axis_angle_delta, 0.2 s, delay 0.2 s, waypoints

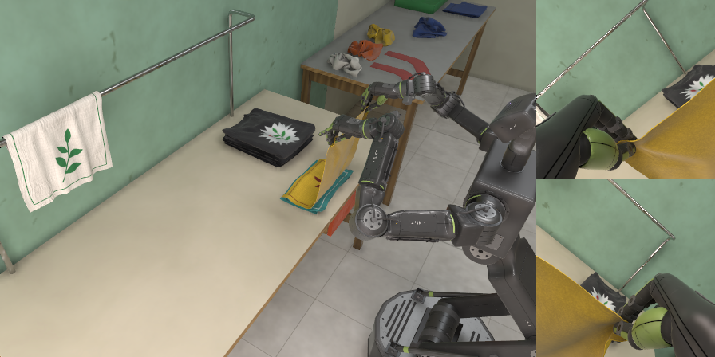R 539 -116 1138, 42 4 -91, 90 11 43, 0, tips 17 41 125, 22 52 126, 8 50 126, -13 47 122, -28 49 110. L 538 138 1140, 43 -4 -90, -90 8 -43, 0, tips 14 -44 124, 21 -52 126, 5 -49 126, -12 -47 121, -28 -88 110. Base. Camera 74 1301 1968, 41 -66 -63, -84 -55 3

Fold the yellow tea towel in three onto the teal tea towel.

right position: 3.3 0.1 -2.7; rotation: 0.40 -0.92 -0.03 0.9; thumb: 0.4 3.8 -2.2; index: -0.3 -2.5 -1.2; middle: -0.3 -1.2 -0.7; ring: 0.0 0.0 0.0; little: 0.0 0.0 0.0
left position: 3.4 0.0 -2.7; rotation: -0.07 -1.00 -0.01 0.5; thumb: 0.6 -3.6 -2.1; index: -0.3 2.4 -1.1; middle: 0.0 1.2 -0.7; ring: 0.0 -0.1 0.0; little: 0.0 -0.1 0.0
base: 0.0 0.0 0.0
